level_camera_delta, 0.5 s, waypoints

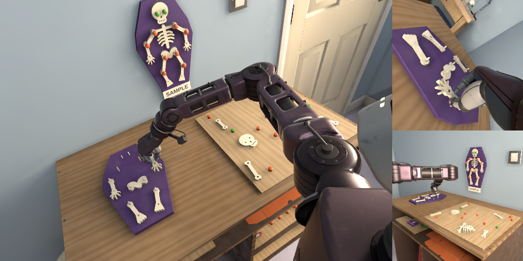R -225 581 481, -11 98 15, -87 -2 -48, 2, tips 12 28 104, 13 49 105, 6 37 60, -8 34 53, -18 33 48. Base. Camera 640, -9 69 72, 99 13 0

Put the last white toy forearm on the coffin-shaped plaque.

R500511499498499500498t500503499i500497499m500500500r500500500l501500500 B500500500
